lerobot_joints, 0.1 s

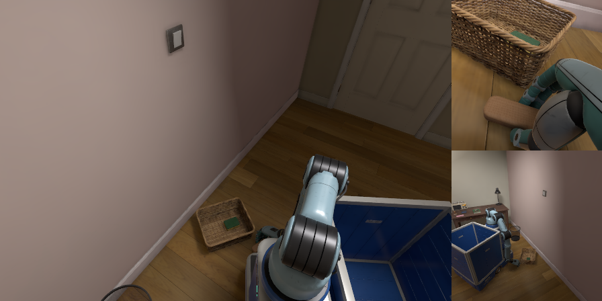R joints 111 88 38 65 -70 -44 16, 263 -396 28, 27 20 -94, 59 -81 0, 33, tips 19 29 148, 25 79 150, 5 80 149, -15 77 145, -33 77 130. Camera 450 309 1460, 3 -72 -70, -100 -6 1
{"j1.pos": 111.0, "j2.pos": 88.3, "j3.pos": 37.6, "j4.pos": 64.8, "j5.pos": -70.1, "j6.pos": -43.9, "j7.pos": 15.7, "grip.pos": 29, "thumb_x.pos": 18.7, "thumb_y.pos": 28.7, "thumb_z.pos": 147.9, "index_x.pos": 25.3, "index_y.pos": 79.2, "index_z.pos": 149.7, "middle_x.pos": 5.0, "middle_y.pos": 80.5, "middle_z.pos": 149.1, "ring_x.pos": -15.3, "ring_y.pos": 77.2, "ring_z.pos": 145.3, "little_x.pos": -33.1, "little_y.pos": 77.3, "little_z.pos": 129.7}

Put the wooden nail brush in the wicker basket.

{"j1.pos": 111.0, "j2.pos": 87.2, "j3.pos": 38.0, "j4.pos": 65.7, "j5.pos": -69.8, "j6.pos": -44.0, "j7.pos": 15.3, "grip.pos": 16, "thumb_x.pos": 19.1, "thumb_y.pos": 45.2, "thumb_z.pos": 144.3, "index_x.pos": 24.9, "index_y.pos": 69.5, "index_z.pos": 147.5, "middle_x.pos": 4.5, "middle_y.pos": 77.1, "middle_z.pos": 148.1, "ring_x.pos": -14.9, "ring_y.pos": 74.5, "ring_z.pos": 145.1, "little_x.pos": -33.1, "little_y.pos": 77.6, "little_z.pos": 129.7}
